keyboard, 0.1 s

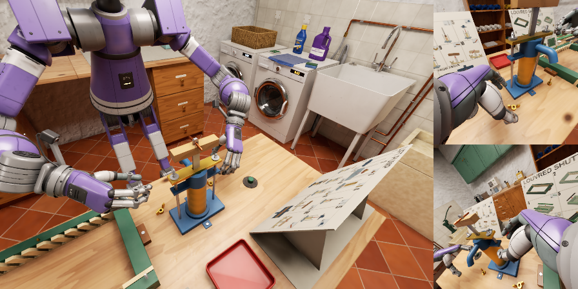R -162 370 296, 68 46 57, 65 -2 -76, 34, tips 15 22 124, 24 71 125, 6 71 125, -10 40 66. L 26 472 484, -47 86 -18, -36 0 93, 72, tips 15 -3 125, 21 -90 126, 4 -90 125, -13 -91 121. Base. Camera 572, 3 63 78, 100 -5 0

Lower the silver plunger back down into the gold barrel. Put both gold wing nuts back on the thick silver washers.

R> a2 f12 w4 k3 q1 j3 x1
